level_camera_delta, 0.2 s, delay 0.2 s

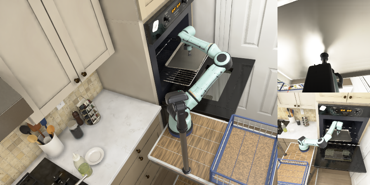R 214 1006 1488, 0 100 -1, 48 1 88, 0. Camera 2213, -13 66 74, 98 20 0

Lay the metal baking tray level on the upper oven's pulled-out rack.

R480554570501505500500
